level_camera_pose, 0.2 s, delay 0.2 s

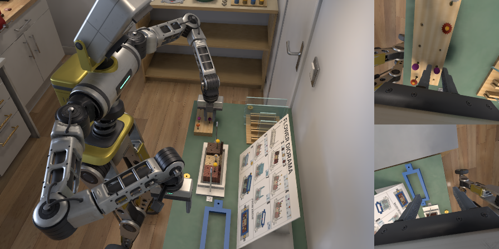R -60 831 491, 0 100 0, -99 0 16, 78. L 81 1011 1054, 0 100 0, 99 0 -15, 25. Base. Camera 1065, -2 71 71, 100 2 0
R485708373500600500401500516078 L520753513500600500599500485025 B500500500

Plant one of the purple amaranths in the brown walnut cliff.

L520751513500600500599500485011
